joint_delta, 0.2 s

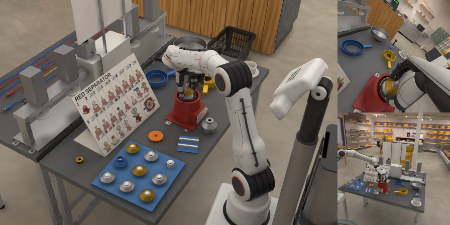R joints 40 22 93 -59 63 68, 474 -496 924, -1 0 -100, -23 -97 1, 53, tips 22 29 176, 34 103 178, 9 104 178, -14 60 82, -31 59 74. Torso joints 424. Base. Camera -19 950 2086, 29 -71 -65, -93 -38 0

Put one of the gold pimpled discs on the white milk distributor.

R500505507497489515486t500505499i500497500m500497500r500500500l500500500 B500500500
